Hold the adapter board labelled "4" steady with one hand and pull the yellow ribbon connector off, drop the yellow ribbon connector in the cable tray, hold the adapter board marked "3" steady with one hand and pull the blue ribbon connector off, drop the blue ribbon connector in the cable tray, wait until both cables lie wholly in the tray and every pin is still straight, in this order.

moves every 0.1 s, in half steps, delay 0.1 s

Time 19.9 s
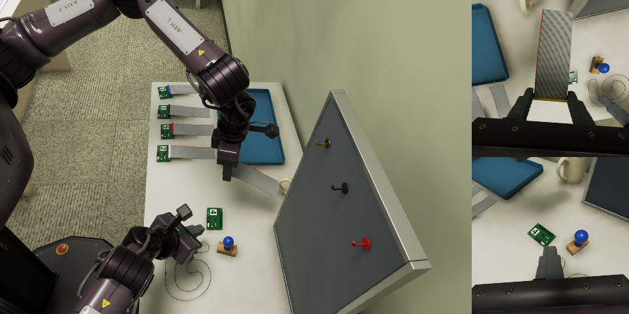C552 R496686339550568553573500431000e438631229 L511664371503600499484500401055e453578417

B502508504
B502508504
L496498501 B502509505
B502510505
B503510505
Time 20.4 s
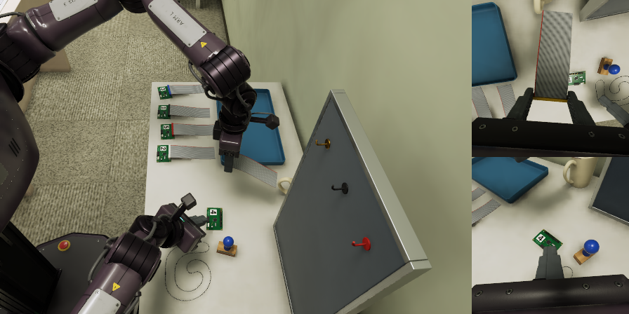C552 R498686346549568554574500433000e441631234 L512664378503600499485500401055e453578423

B503509505
B502509505
B502509505
B502508504
B502507503
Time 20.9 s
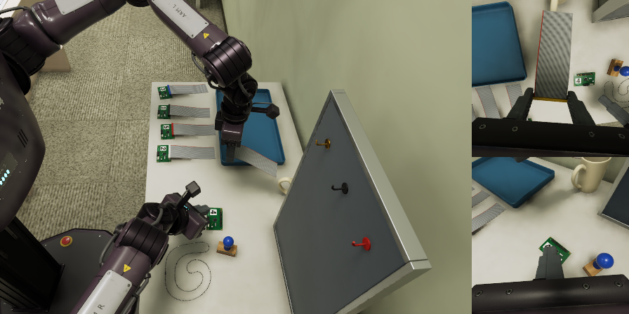C552 R499686353548568555575500434000e444631241 L513664386503600499487500401055e452578430

B501505503
B501504503
hold
B501502500
B502506503
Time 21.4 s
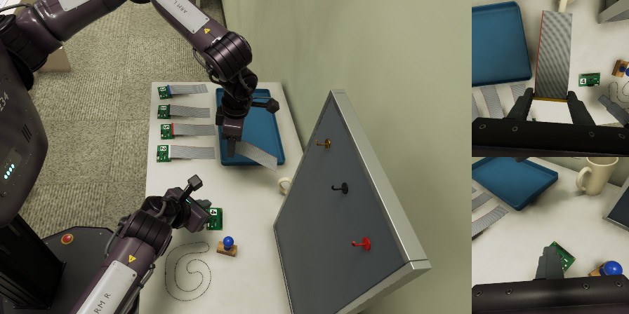C552 R499686357547568555576500435000e446631244 L513664389503600499488500401055e452578433

B504516509
B507528515
L498502511499500498500 B510540520
B511549526
L499500506 B512555529
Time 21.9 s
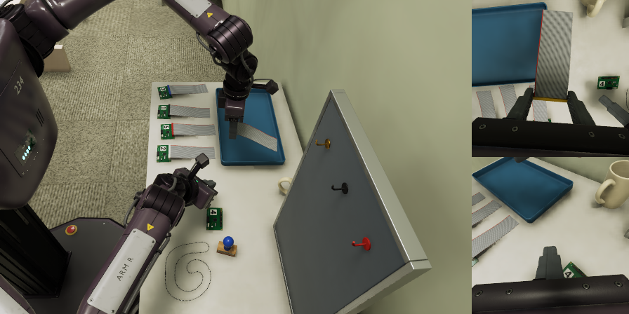C552 R502686377545568558579501439000e454631259 L514664410504600500493500400055e451578448

B513558531
B514558530
B513556530
B512551527
B510544523
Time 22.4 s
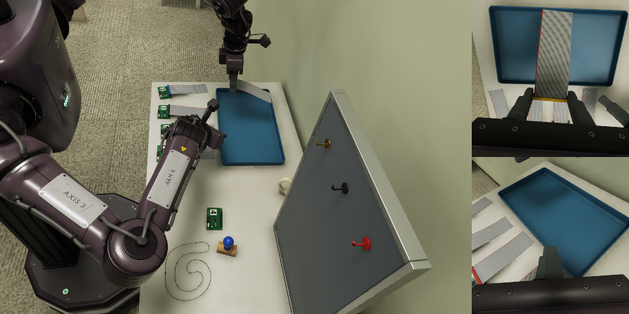C552 R504686419538568562585500447000e469631300 L513664453504600500504500400055e445578488

B508534518
B506522512
R499498491 B503510506
hold
hold
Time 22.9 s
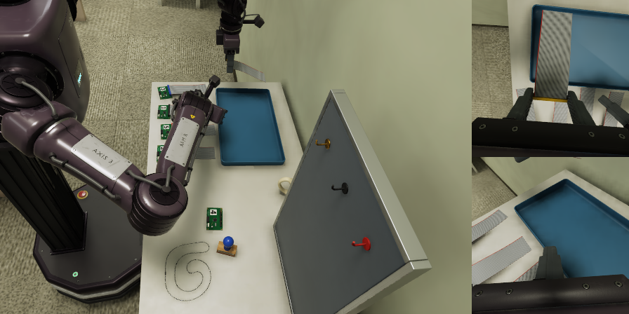C552 R503686443534569564588500452000e475631321 L509664478504600500510500400055e441578508

hold
hold
hold
hold
hold
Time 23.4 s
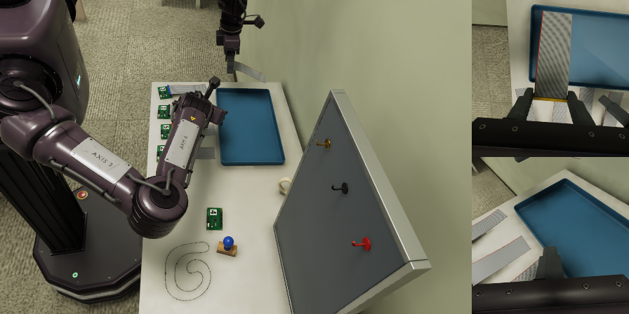C552 R503686443534568564588500452000e475631322 L510664478504600500510500400055e441578508

hold
hold
hold
hold
hold
L497522499
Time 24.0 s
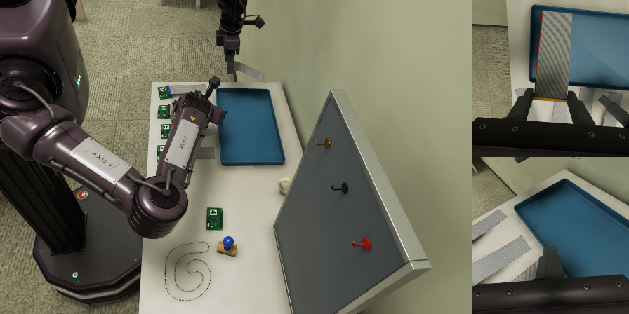C552 R503686443534568564588500452000e475631322 L510664477504600500510500400055e441578508

L497550499
L499576498
L499592498
L498602497e523550494
L498600497e524548489
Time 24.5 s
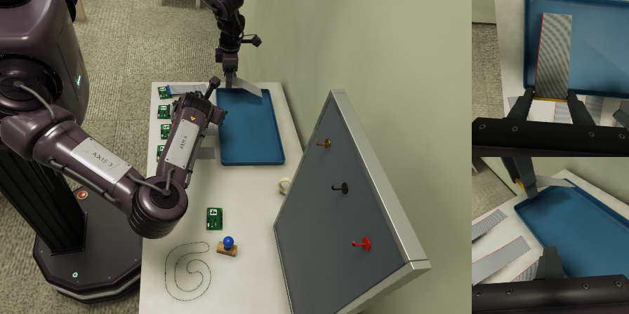C552 R503686443534568564588500452000e475631322 L510683477503600500510500400055e444586509

L498584497e521544488
L496566498
L496548498
L498532501500500500515
L500516500500500500512
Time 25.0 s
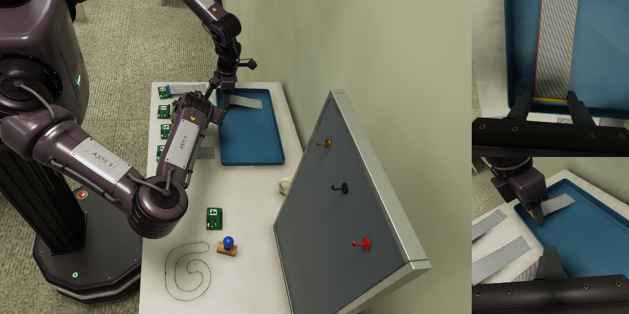C552 R503686443535568564588500452000e475631322 L510703477504600500510500400055e448597507

L497504499
hold
hold
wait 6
L498496501
hold
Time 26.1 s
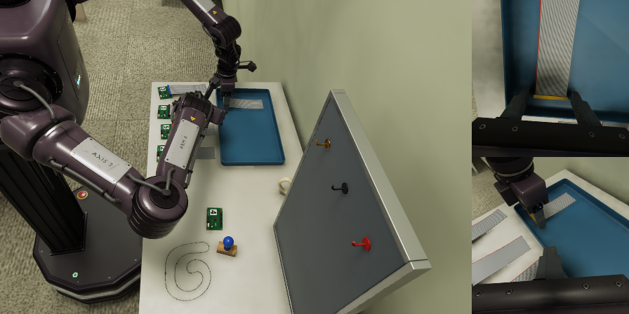C552 R503686443534568564588500452000e475631322 L509704477504600500510500400067e448598507

hold
hold
R479494512500498500500 L497480499
R457492526500494500500 L490462499499498503500
R434490539501492502500 L466452506499494510500
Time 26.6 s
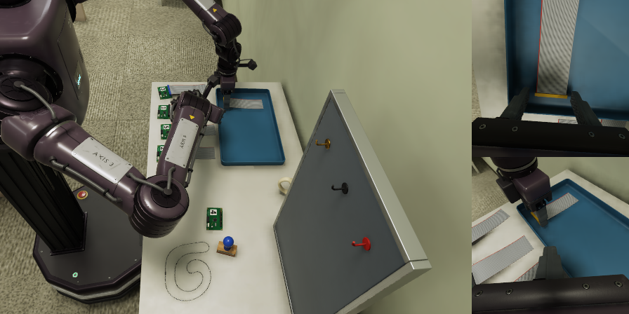C552 R501685444534568565589500454000e476631322 L510701477503600500510500401067e448597507

R418490547502488503500 L436454512498492516500e479472519
R406492550502484503500 L417468516497490517500e469478530
R402496548499482503500 L405484520496488519500
R402498548501482504500e510512551 L401494520494488521500
R405502549502482503500e508514552 L402496519495490518500
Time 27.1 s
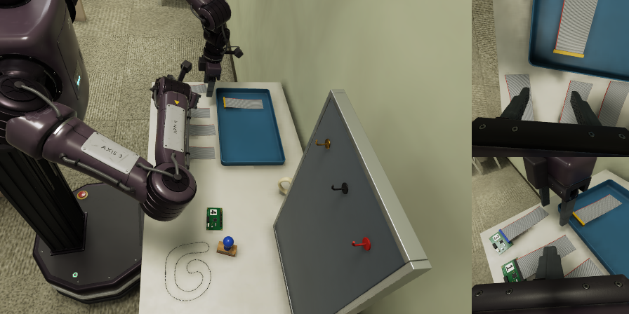C552 R477684457522569569594503466000e478635333 L490693481489599497519499402067e440592515

R407512552502484503500e504522560 L402498519495490518500
R414524555501486502500e498528566 L402500519496490519500
R428532558501492502500e492530568 L408506518497490517500
R442538553501496502500e488530561 L420512513499492513500
R457534540e488524547 L441514508499496510500
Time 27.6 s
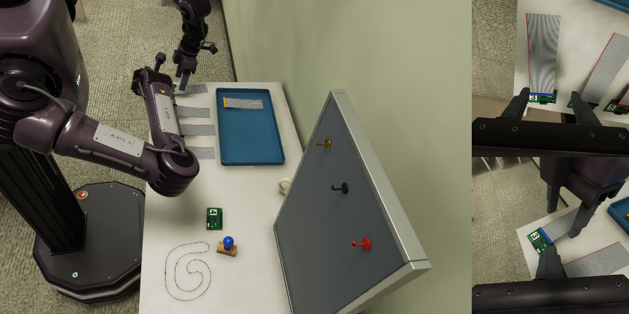C552 R455690473513568572597506477000e479641350 L464694486474596491529499404067e427593526

R476522525 L462512504500498507500
R489510509 L481506501
R496504501
hold
R499498498
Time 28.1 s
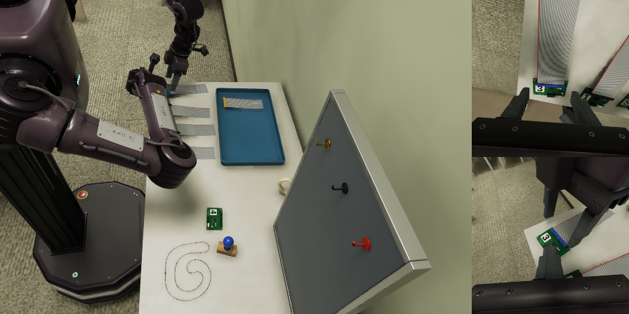C552 R450695478512568572597506478000e476645357 L457696488470595491530500405067e422595529

R500498500 L499500498
R502506513 L499512498500498500500
R503516529 L497524499
R505524537 L497526499
R504526536500498500500 L499524498
R502524525 L499518498
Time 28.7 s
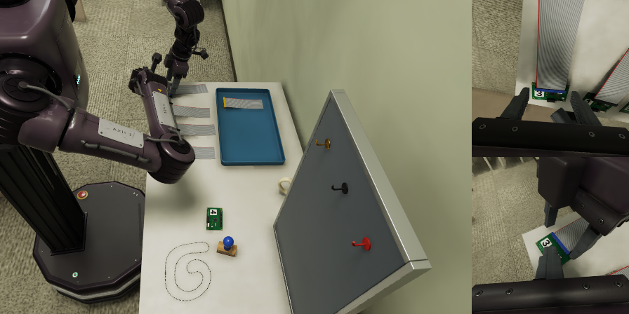C552 R451698484512568572597506478000e475646362 L457700488470595490531500405067e423597529

R503522515 L499514498
R500518507e499500513 L498514497
R497514499 L499512498
R499512496497502499500 L499506498
R498516494496500501500
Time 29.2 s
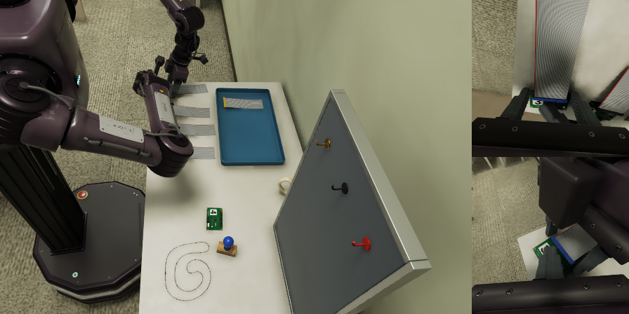C552 R451704488511568572597506479000e474647366 L457705488470595490531500405067e425599528

R499522491494500502500
R499528491494500502500
L500500500
hold
R499528491
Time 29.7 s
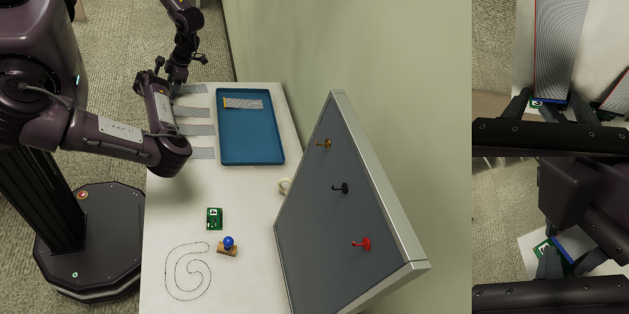C552 R451704488512568572597507478000e474648367 L457705488470595491531500405067e425600528

hold
R498530489491500501500
R498538489488500501500
R498546487487498502500 L498498501499500498460
R498548487 L498498501499500498460
L500500500500500500460
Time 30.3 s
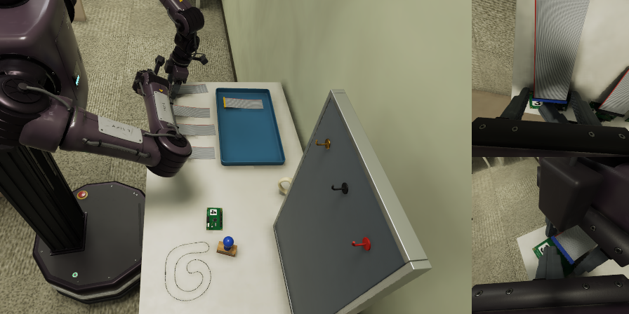C552 R451704488512569571597506478000e473648367 L457705488471595490531500405067e425600528

hold
hold
L500498500500500500460
L500498500500500500490
L500494500500500500490
L500490500500500500490
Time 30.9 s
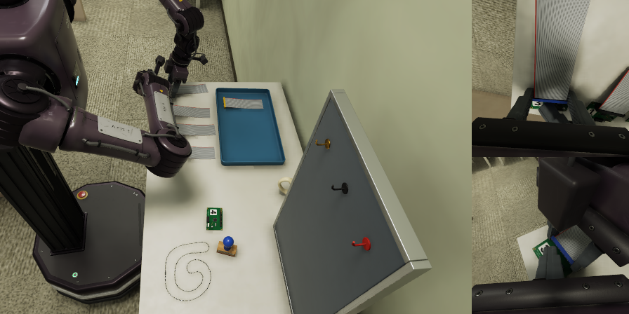C552 R451704488511569571597506478000e473648367 L457705488471595490531500405055e425600528

L500486500
L500480500
L500476500e501484497
L500472500
R498548487 L500478500
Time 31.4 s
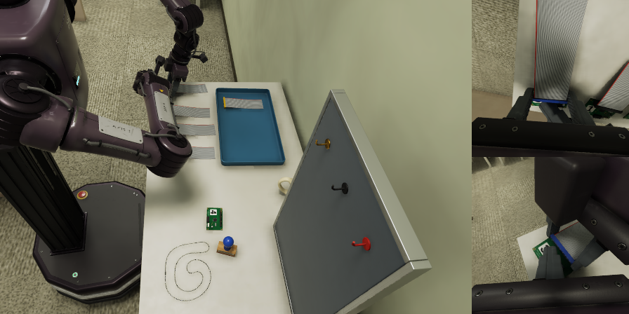C552 R451704488511569571597506478000e473648367 L457702488471595490531500405055e424598529

R498546487 L500484500500500500500
R498538489491500501500 L503472501501500497500
R499526491496500501500 L504456499502502496500
R500514493497500499500 L514434496503504493500
R498500494498500501500e503494501 L530422487504504488500
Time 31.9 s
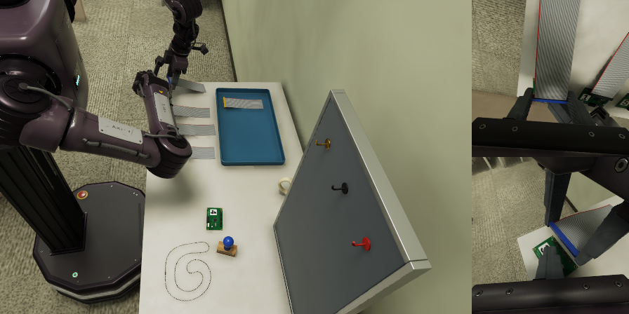C552 R451704488512568572597506478000e473648367 L458694488473596492530500404055e421595529

R499482491498500501500 L552434473504508485500
R497460485500500500500 L573454461504510485500e544468468
R496444469 L586474452503510486500e561472455
R491438453500500500521 L588490449503510486500
R489432447 L587500447503510486500
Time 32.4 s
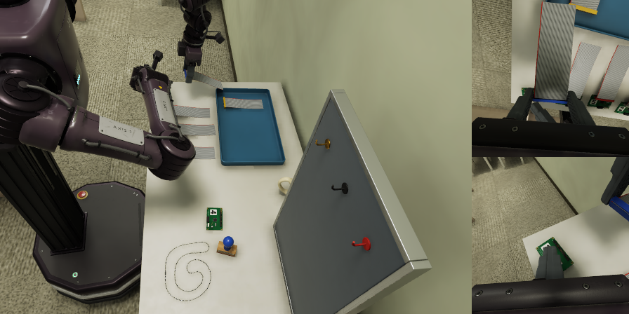C552 R451695484512568572597506478000e475646363 L476680479486599496522500402055e428587523

R489430447500500500540e514480467 L587504447500508486500
R490434452500500500540 L587506447500508486500
R492440459500500500540 L587506447503508486500
R495452470500500500537 L580508447503508486500
R496468479 L571510451501506487500e542506441
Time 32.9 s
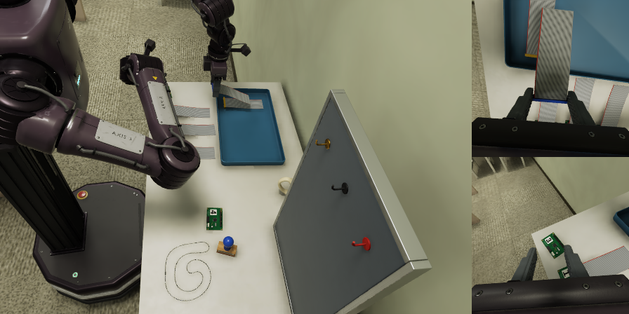C552 R449677471512568573597507478051e479641355 L501682465497600499514499401055e444587508

R495484489 L551508461502506489500
L533506473
R497498499 L516504487501502497500
hold
hold
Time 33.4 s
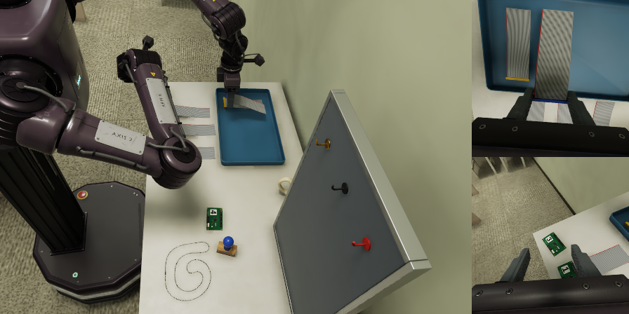C552 R449674469512568573597507478066e479640354 L512684457503600500510500400055e452588497

hold
hold
hold
hold
L496518498
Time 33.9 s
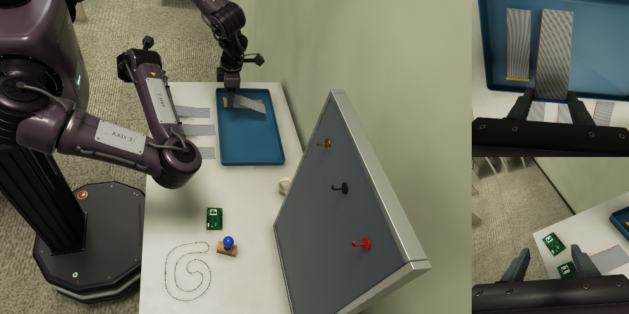C552 R449675469512568573597507478066e479640354 L512684457503600500510500400055e452588497

L496538498502500499500
L498554497
L497562495
L498558497
L498546497
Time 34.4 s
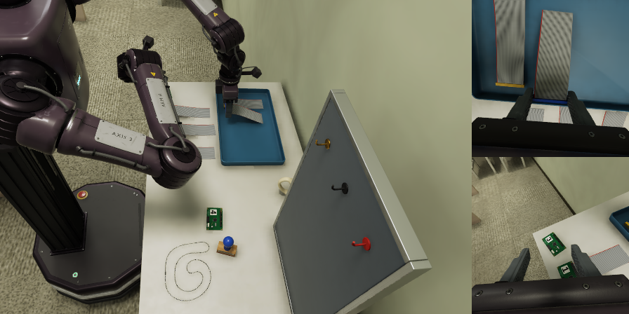C552 R449675469512568572597507478066e479640354 L511697457503600501510500400055e454594496

L497534499e508518490
L497524499500500500514
L496512498500500500512
hold
hold
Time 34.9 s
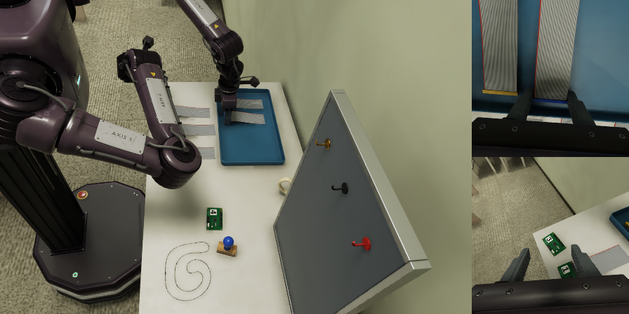C552 R449675469512568573597507478066e479640354 L511704457503600501510500400055e455599495

L500498500
hold
hold
hold
L498476497
L496452498499500498500
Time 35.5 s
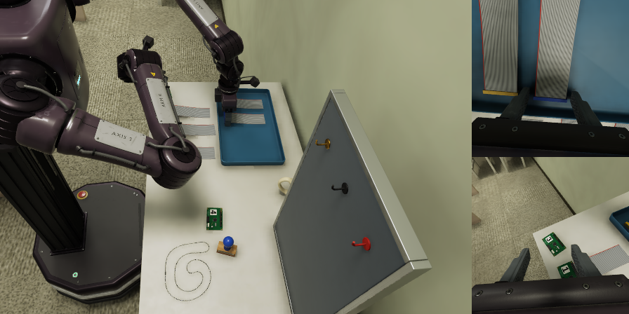C552 R449675469512568573597507478066e479640354 L511704457503600501510500400067e455599495

L492428498
L484414498e483450511
L476412497
L473420496
L476438497
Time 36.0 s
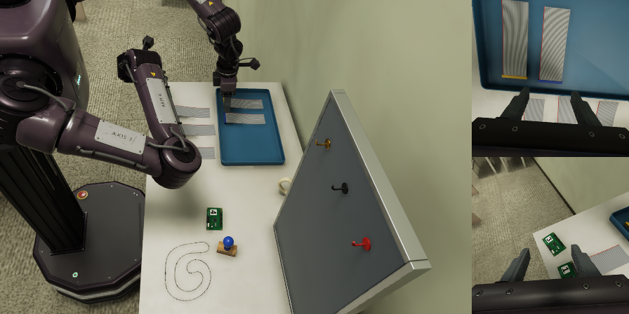C552 R448675469512568573597507478066e479640354 L508685456505600500510500400067e451588499

L482458498
L490480499
hold
hold
hold
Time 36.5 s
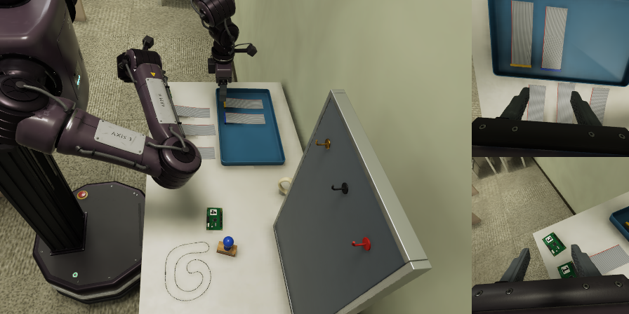C552 R449675469512568573597507478066e479640354 L505675456504600500510500400067e448584502

hold
hold
hold
hold
hold
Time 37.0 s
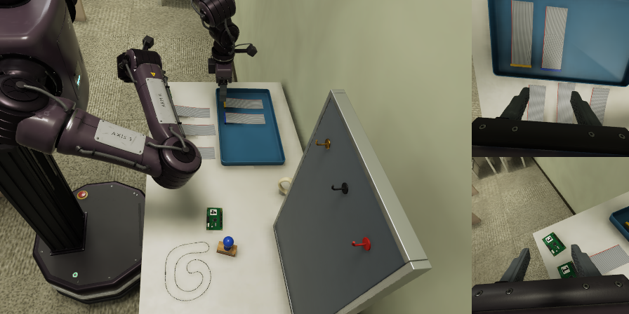C552 R449675469512568572597507478066e479640354 L505675456504600500510500400067e448584502

hold
hold
hold
hold
hold
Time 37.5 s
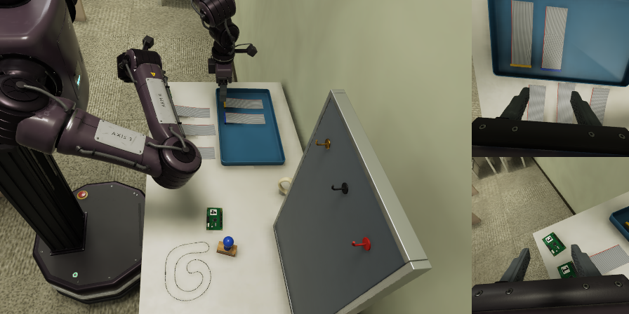C552 R448675469512568573597507478066e479640354 L505675456504600500510500400067e448584502

hold
hold
hold
hold
hold
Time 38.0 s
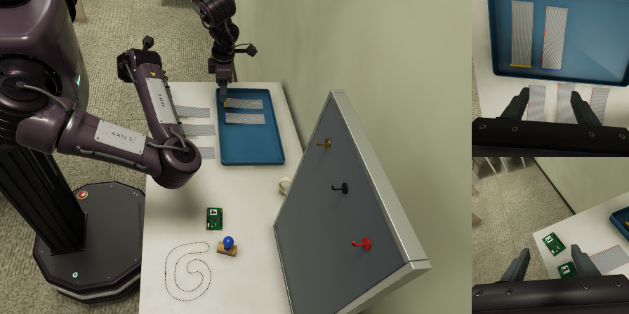C552 R449675469512568573597507478066e479640354 L505675456504600500510500400067e448584502

done
